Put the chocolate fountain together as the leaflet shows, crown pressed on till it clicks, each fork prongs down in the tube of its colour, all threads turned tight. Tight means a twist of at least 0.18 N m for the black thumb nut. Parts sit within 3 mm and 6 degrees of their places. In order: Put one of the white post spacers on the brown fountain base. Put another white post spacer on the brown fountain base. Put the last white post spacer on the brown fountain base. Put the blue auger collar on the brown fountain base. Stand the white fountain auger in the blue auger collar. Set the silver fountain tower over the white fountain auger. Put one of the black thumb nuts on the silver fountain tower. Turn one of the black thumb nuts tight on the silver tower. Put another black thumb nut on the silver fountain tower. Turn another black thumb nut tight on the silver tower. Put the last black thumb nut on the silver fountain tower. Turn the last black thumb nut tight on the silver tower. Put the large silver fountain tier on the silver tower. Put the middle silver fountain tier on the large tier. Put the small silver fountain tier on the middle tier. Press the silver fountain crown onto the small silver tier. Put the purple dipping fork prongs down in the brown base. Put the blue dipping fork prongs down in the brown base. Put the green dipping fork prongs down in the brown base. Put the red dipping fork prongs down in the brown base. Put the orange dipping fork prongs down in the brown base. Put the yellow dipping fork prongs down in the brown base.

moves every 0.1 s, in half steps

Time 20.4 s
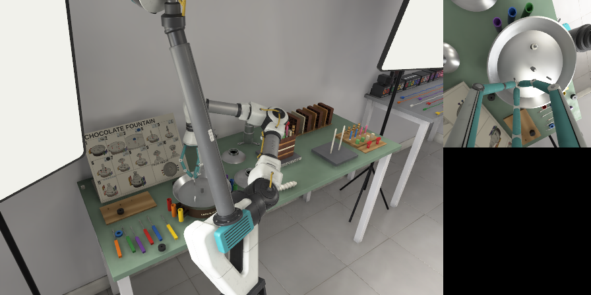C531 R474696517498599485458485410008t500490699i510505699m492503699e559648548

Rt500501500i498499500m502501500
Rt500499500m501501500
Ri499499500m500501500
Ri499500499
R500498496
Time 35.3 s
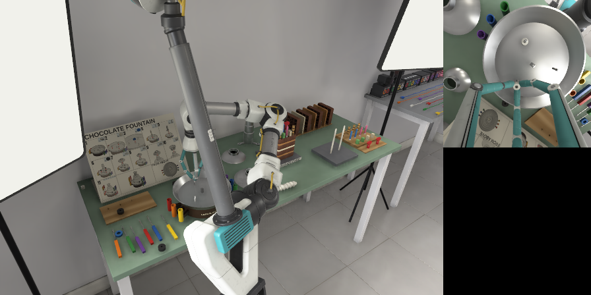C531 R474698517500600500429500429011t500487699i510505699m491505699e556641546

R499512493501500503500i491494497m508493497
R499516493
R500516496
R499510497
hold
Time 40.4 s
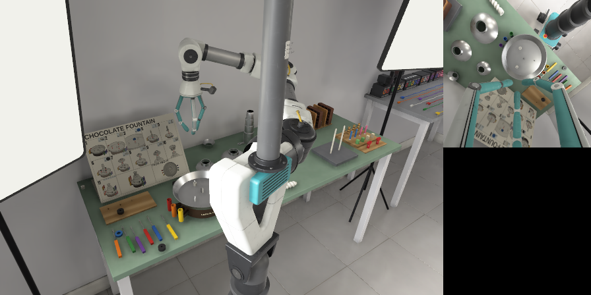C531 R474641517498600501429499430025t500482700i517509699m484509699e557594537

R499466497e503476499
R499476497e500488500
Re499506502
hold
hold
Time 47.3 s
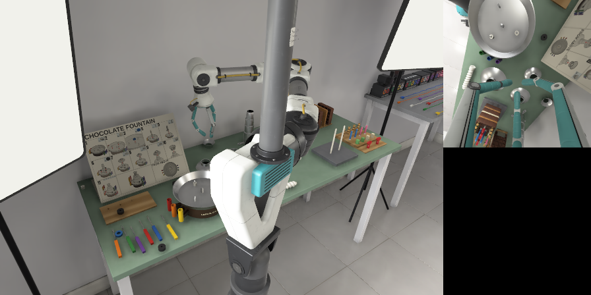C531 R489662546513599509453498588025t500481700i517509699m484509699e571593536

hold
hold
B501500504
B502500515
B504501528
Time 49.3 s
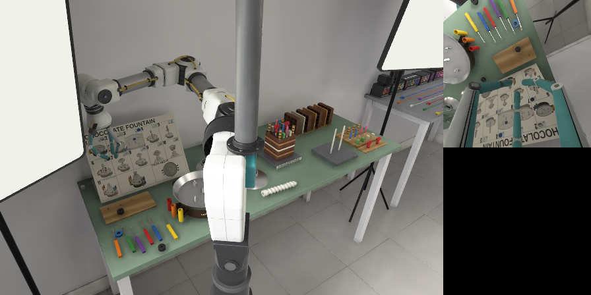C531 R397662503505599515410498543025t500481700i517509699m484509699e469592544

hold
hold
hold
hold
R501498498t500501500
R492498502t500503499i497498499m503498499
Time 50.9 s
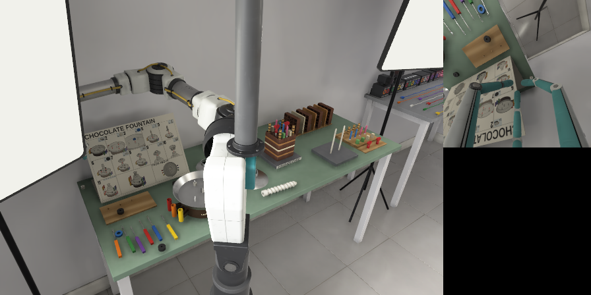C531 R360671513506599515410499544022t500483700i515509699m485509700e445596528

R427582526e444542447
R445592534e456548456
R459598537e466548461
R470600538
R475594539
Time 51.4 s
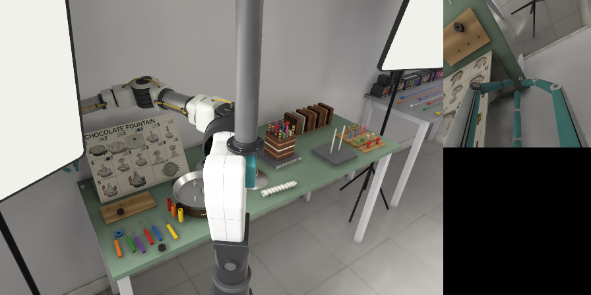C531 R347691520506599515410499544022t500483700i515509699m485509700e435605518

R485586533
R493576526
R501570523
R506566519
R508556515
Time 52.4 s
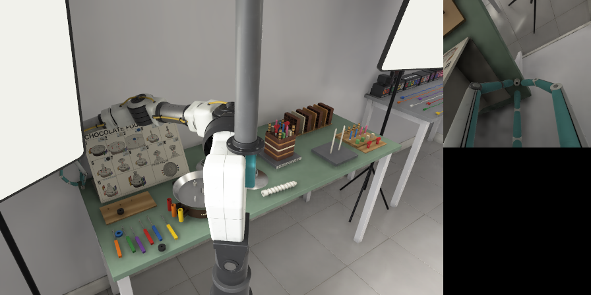C531 R346715529505599515410498543022t500483700i515509699m485509700e432619512

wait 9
R504502500
R505508503
R505520503
R505526503500502500500
R504526500
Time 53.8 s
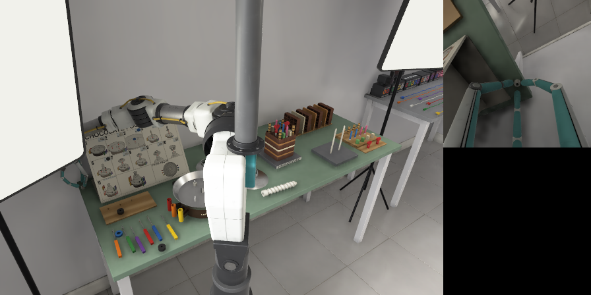C531 R346718530505599515410498544022t500483700i515509699m485509700e432621511

R504520500t500504500i498498500m502498500
R505514498t500503499i498498499m502498499
Rt500507497i492495497m508495497
R504500497t500502500i497499500m503499500
Rt500503499i497498499m503498499
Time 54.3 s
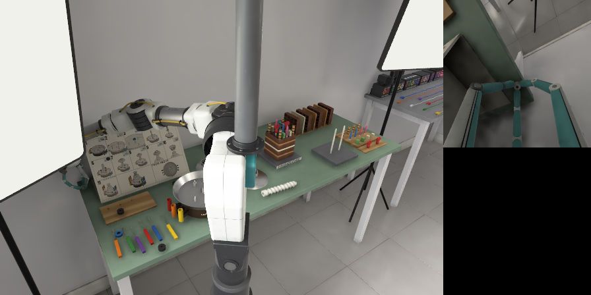C531 R346721530505599515410498544013t500488698i512506698m489506699e431623510

Rt500507498i492496497m508495497
Ri491495497
R504498497m508495497
Rm508495497
R502494496
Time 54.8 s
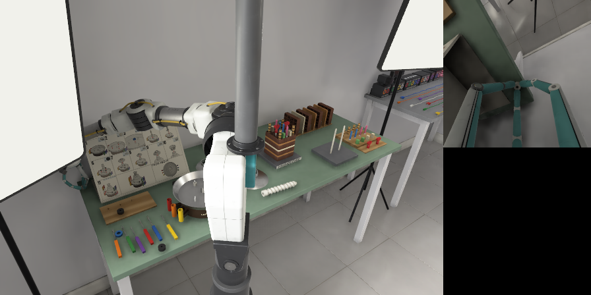C531 R346721530505599515410498544012t500489698i511506699m489506698e431623510

R503488495e498492495
R501478494
R502466492
R502452488
R502434483
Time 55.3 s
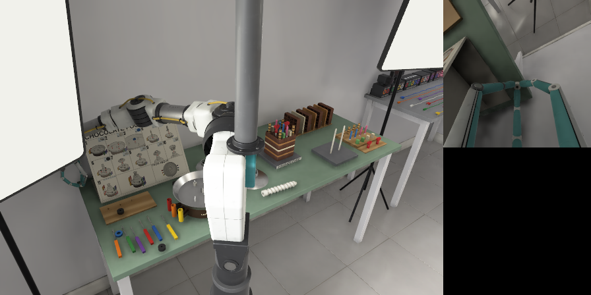C531 R346716529505599515410498544012t500489698i511506699m489506698e432620512

R502416479
R507406474
R514396469e515446526
R522386464e522440530
R529376459i492494496e522434530
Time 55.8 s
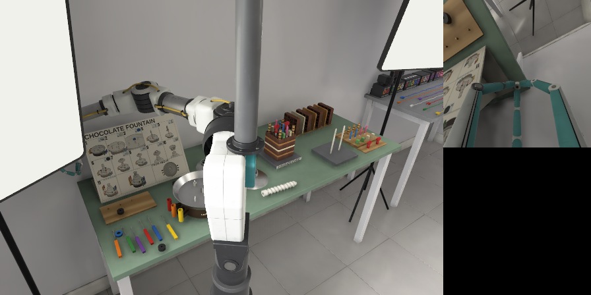C531 R348695523505599515410498544012t500489698i511506699m489506698e435609518

R533370456
R543376458
R559386462
R582402470
R605420477e575468563
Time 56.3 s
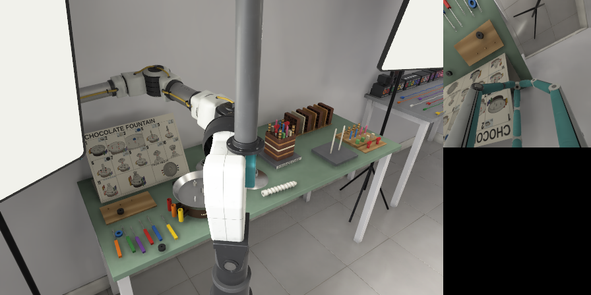C531 R358672515505599515410497544011t500489698i511506698m489506698e444597527

R622442484e588474568
R631462485
R638480484
R641496479
R640508476
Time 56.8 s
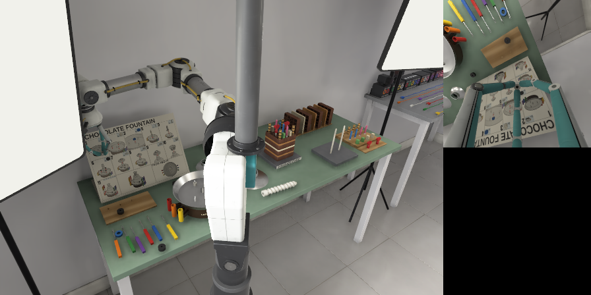C531 R385665512504599515410497544011t500489698i511506698m489506698e465594542

R631518473
R609518475e574510531
R578514481
R548508487
R523504492
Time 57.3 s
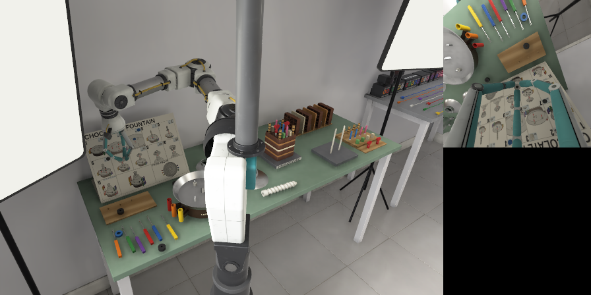C531 R407668508505599515410498544011t500489698i511506698m489506698e479596548

hold
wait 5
R501498498
hold
hold
B500501498
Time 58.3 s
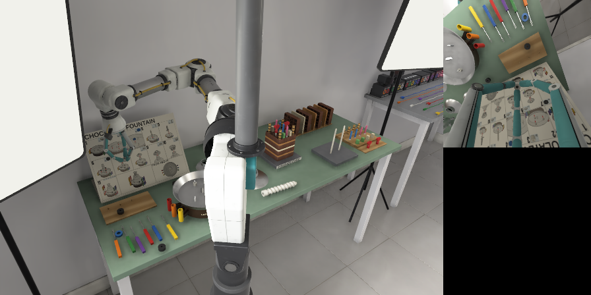C531 R407669508505599515410498544011t500489698i511506698m489506698e479596548

B498505490
B495510479
B492516467
B490521457
B488526448
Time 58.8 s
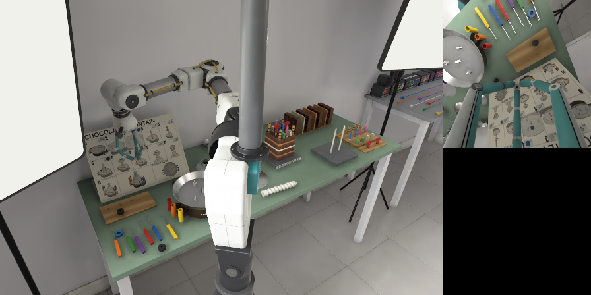C531 R417669511506599514414498551011t500489698i511506698m489506698e495596544

R499496493 B486530440
B485533433
B485535428
B484537425
B483538423
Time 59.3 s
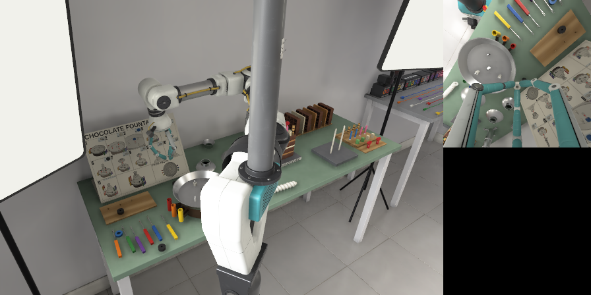C531 R453669511510599512431498572011t500489698i511506698m489506698e535596524

B483538422
B484537423
B485536426
B486534431
B486531437
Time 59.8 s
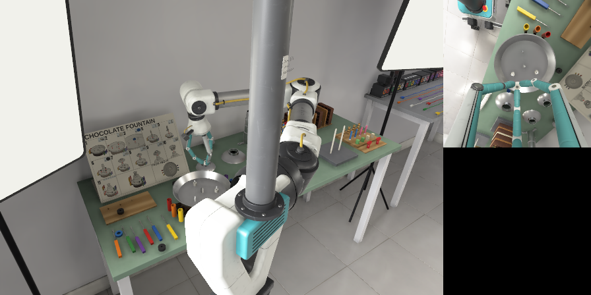C531 R490669501513599509454498589011t500489698i511506698m489506698e572596491

B488527445
B490522454
Ri493495497m508494497 B492517464
B494512474
B496507485
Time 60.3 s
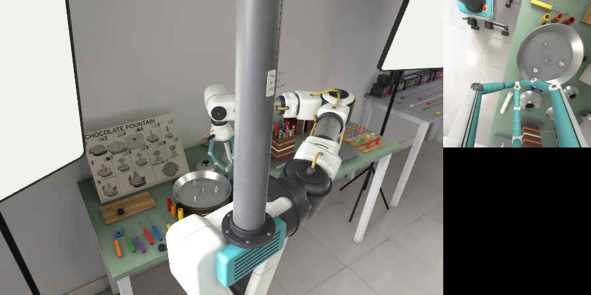C531 R509669491514599507469498595011t500488698i511506698m489506698e588597467

hold
hold
hold
hold
hold
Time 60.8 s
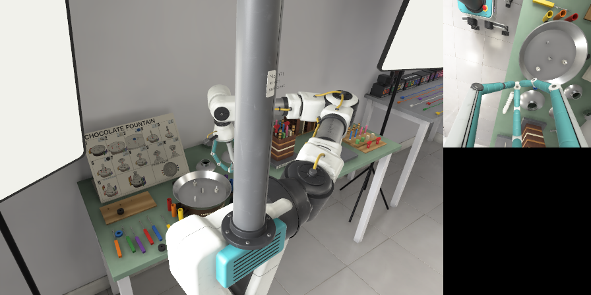C531 R511669491514599506470498595011t500488698i511506698m490505698e589597466

hold
hold
hold
hold
R490502497
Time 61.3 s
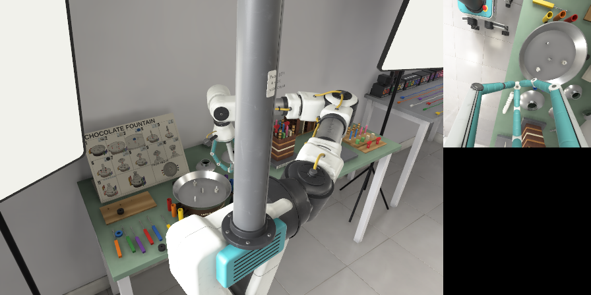C531 R510669491514599506470498595011t500488698i511506698m490505698e589596466

R480510496500502500500
R459524496500504500500
R440538497500506500500
R417556498500508500500
R398568499502510501500
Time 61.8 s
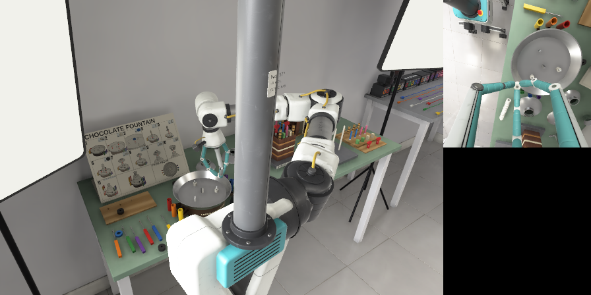C531 R501675491515599506473498596011t500488698i511506698m490505698e580597471

R390580497502510501500
R390584497502510501500e395526530
R406580497502508501500e409526521
R427570497502508501500m508496497e429526514
R454552498
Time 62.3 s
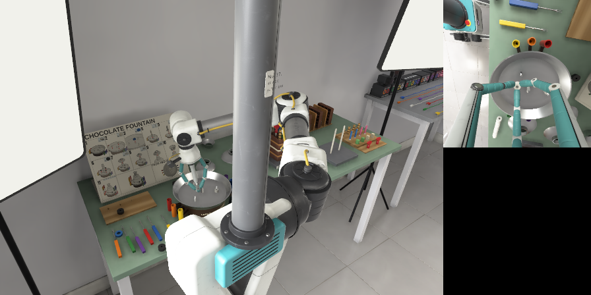C531 R478694491516599505481498598011t500489698i511506698m490506698e557602477

R475538496
R488520498
hold
hold
hold
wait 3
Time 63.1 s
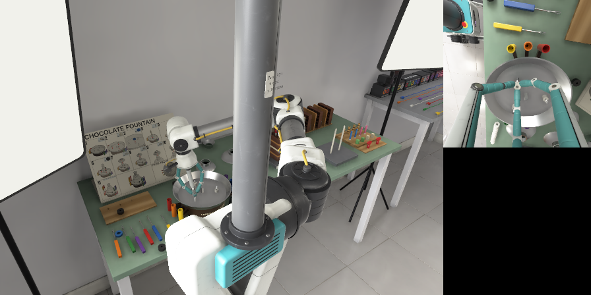C531 R476698491515599505481498598011t500489698i511506698m490506698e554605477

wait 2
R504502497497500505500e513498498
R505510498495500509500
R505516498495500509500
R504518497i492495497m507494497
R499512497
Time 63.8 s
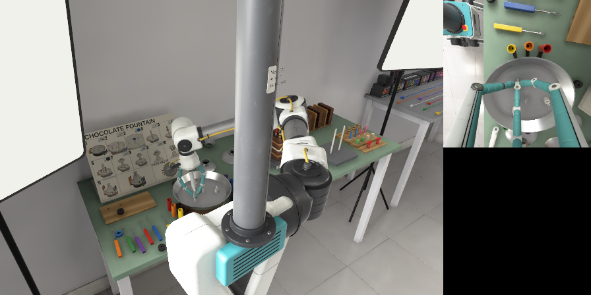C531 R477700491511599503481499598011t500489698i511506698m490506698e557605477

hold
R500500496
hold
hold
hold
R499506497
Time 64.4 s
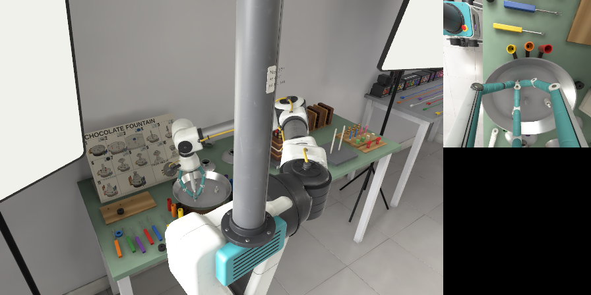C531 R476701491511599503481499598011t500488698i511506698m490505698e557606477

R499514497
R499520497
R499522497t500505499i494497498m506497498
R499516497t500502499i498499499m502499499
R499508497t500499500i501500500m499500500
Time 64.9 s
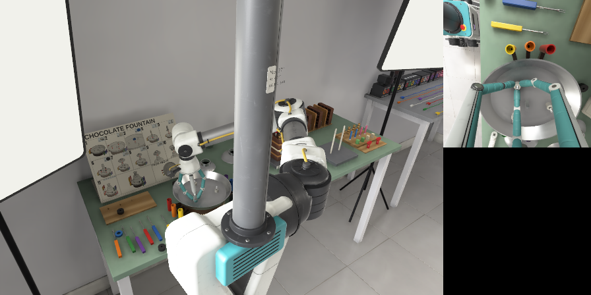C531 R476706491511599503481500598012t500488699i512506698m489506698e556608477

Rt500499500i501500500m499500500
Rt500498500i502501500m498501500
Rt500498500i502501500m498501500
Rt500498500i502501500m498501500
Rt500497500i501501500m498501500
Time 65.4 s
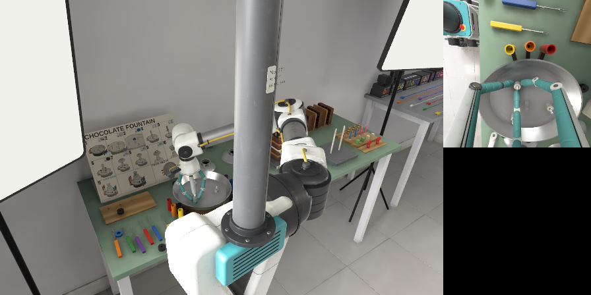C531 R476706491511599503481499598019t500485699i515507698m486507699e556608477

Rt500497501i501501501m498502501
R499492497t500497501i501502501m498502501
R499482497
R496462495t500494500i505504500m494503500
R490442493t500493500i506503500m494503500
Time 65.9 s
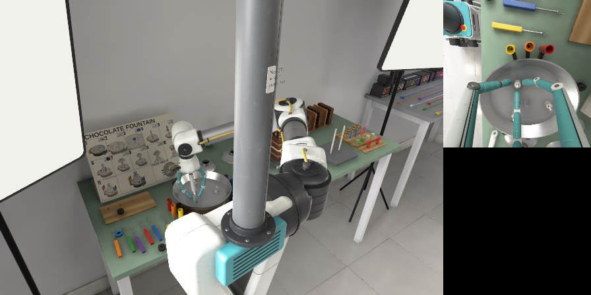C531 R476702491511599503481499598030t500478700i518511699m482511699e556607477

R474432486499496502500t500495500
R451436478498494504500e471470503
R421450466497490505500
R392466455494488506500
R373484445493484508500
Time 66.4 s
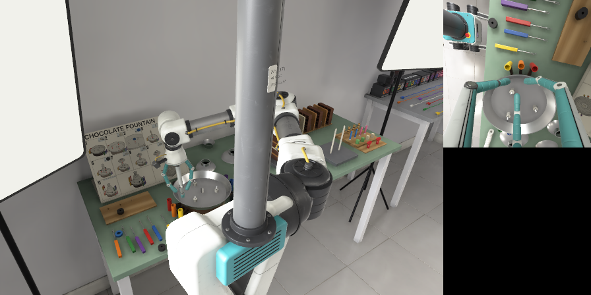C531 R461692485507600501475501597037t500475700i521512699m479512699e548602478

R361502441493482508500e388510496
R361516438495482509500e387520491
R361528438495482509500e386524484
R362538439496484512500e387534478
R363548442496484512500e386538470
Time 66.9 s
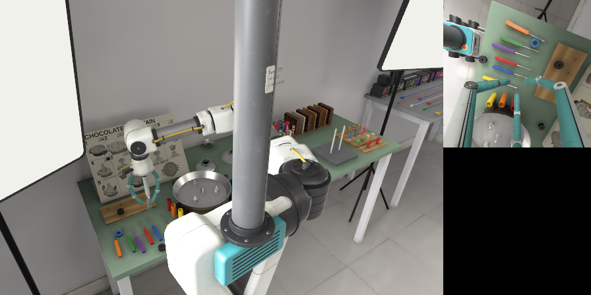C531 R431697473501600497463503593037t500475700i521512699m479512699e522606475

R374556443496484512500
R386558450497486510500
R407558457498488508500
R430554466499492506500
R452548476500494504500
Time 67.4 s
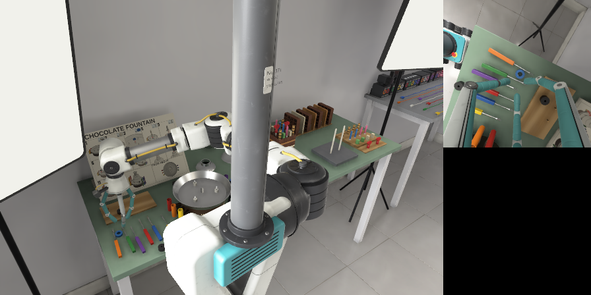C531 R409710463497600495454503589037t500475700i521512699m479512699e502615468

R470540484
R485528490501498503500
R494514494
hold
hold
hold
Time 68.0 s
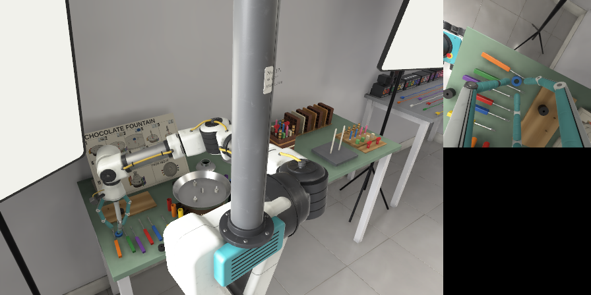C531 R406715462495600495453503588037t500475700i521512699m479512699e499619465

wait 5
R499500497t500506500i495497500m505497500
R500504496t500511500i490495500m510495500
R498508495t500512500i490494500m510494500
R499512493502500501500t500502499i497499499m503498499
R499514493t500507498i492495497m508495497e495502497
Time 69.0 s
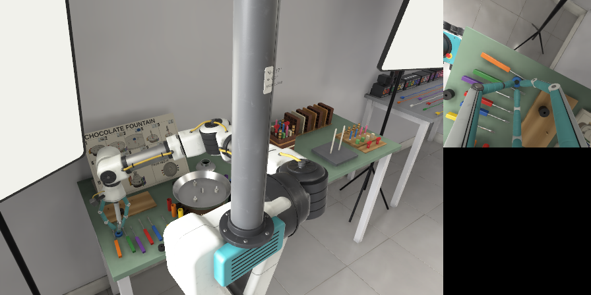C531 R406716462495600495453502588014t500487699i512507699m488507699e499620465

R499514493t500501500i500500501m500501500e499504497
R498510495t500505499i495497499m505498499e499504497
R500508496t500506498i493496497m507496497
R500506496t500499501i500500501m498500501
R499506497t500501500i498499500m501499500
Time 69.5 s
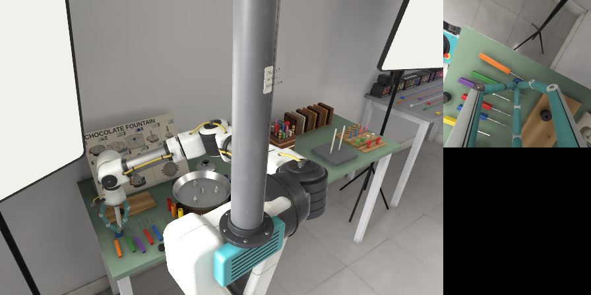C531 R406719461495600495453502588002t500492698i506503697m494503697e498621465

R499506497t500497502i503502502m497502503
R499506497t500502500i498499499m502499500
Rt500498501i503501501m498501501
R500502500i502501501
R497500505m497502501
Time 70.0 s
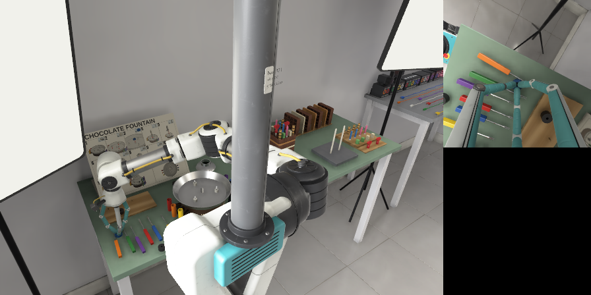C531 R406720461495600495453502588005t500491699i508504699m493504698e498622464

R493500512m497502502
R488502523
R485502533
R482502538
R482502538m496503502
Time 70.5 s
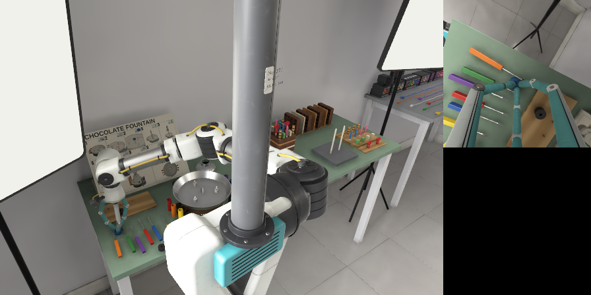C531 R403720466495600495453502588007t500489699i509505699m493504699e495622463

R485502533
R488498526m500501500
R492496514m502499499
Rt500497500i503502500m499500499
R498490499t500491500i508505500m494503499
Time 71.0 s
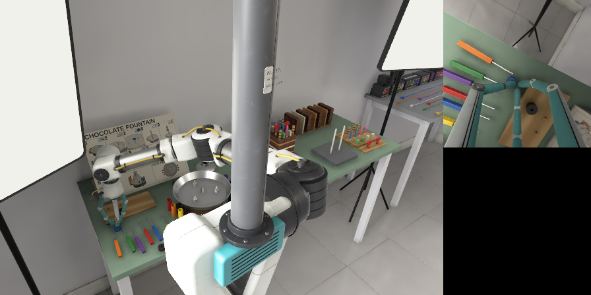C531 R401720472495600495453502588010t500489699i510505699m490506700e492623461

R501482494t500487500i512507500m488506500
R504474493m490506500
R504474493e506482506
R501480494t500498500
hold
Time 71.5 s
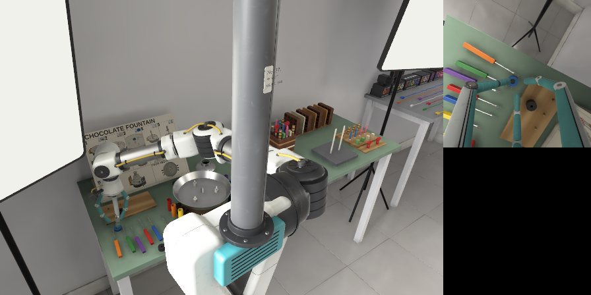C531 R401716471495600495453502588037t500476699i521512700m478512699e494620462

hold
hold
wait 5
R503504495t500496500i504502500m496502500
R502510492
R506516489502500501500i503502500
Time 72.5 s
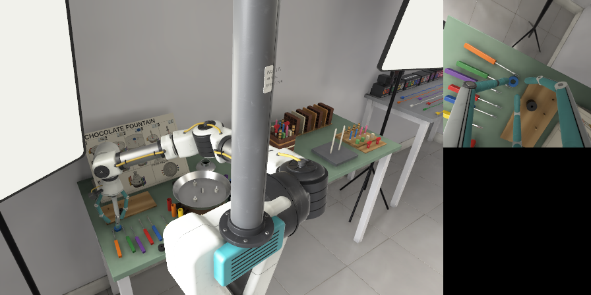C531 R401717471495600495453502588044t500472700i524514700m475514700e494621462

R504520488
R505522491
R502520496t500503500i497499500m503499500
R498514499t500508500i492496500m507496500
R496506503t500502500i498498500m502499500
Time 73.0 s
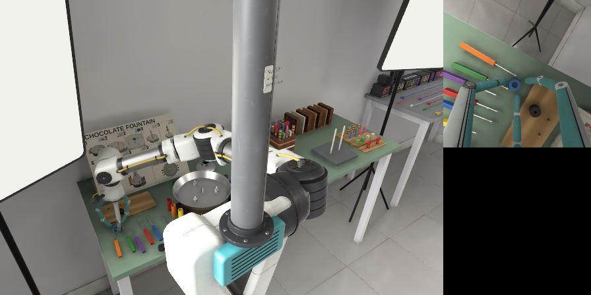C531 R402721470495600496453501588039t500474700i522513700m477513700e494623462

R496502503t500506499i492495498m508495498
R496500503t500510497i487492496m513493496
R496500503t500511497
Rt500508498i491495497m509495497
Rm509495498
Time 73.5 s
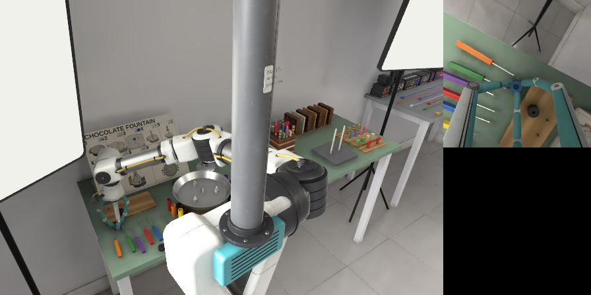C531 R401722471494600496453501588023t500481698i514508698m485509698e493624461

hold
hold
R501492498m508494497
R501484498
R501474498
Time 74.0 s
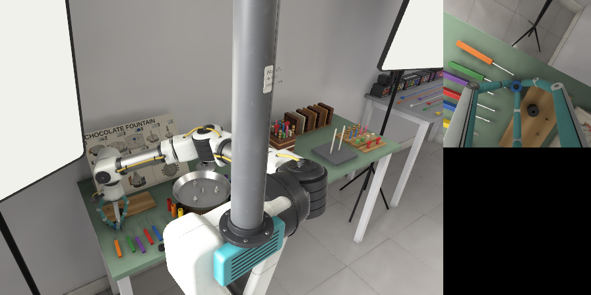C531 R401721471494600496453501588022t500481698i514508698m485509698e493623461

R505464498
R514448503
R528430511e533458527
R555416525500498500500e558448540
R584412534e587446549
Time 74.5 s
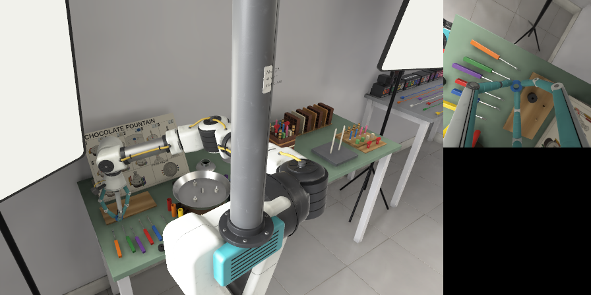C531 R405710473494600496453501588022t500481698i514508698m485509698e499616466

R609420543498496499500e608452552
R625430550498494499500e626458548
R635442553498494499500e630466541
R640452553500494500500e632472533
R641462554500494500500e635480523
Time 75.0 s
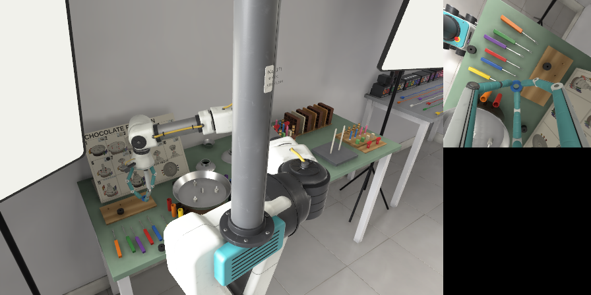C531 R432695484494600496450501586022t500481698i514508698m485509698e527607476

R643472555499494497500e637484512
R644478557499494497500e627488505
R645486556499494497500e629492497
R643496555501494498500e621500491
R638506552501494498500e615506485
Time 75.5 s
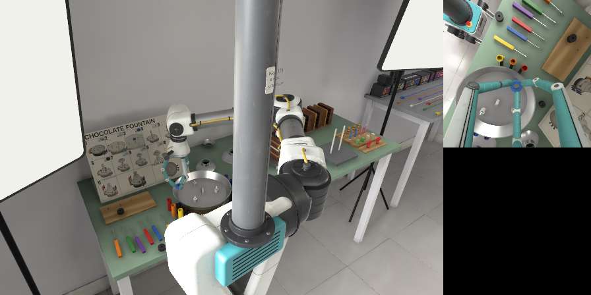C531 R463692497494600495446501584022t500481698i514508698m485509698e555604477

R618516546e594510482
R595530535498496499500e569512485
R560532523
R535530512501498498500
R514518503
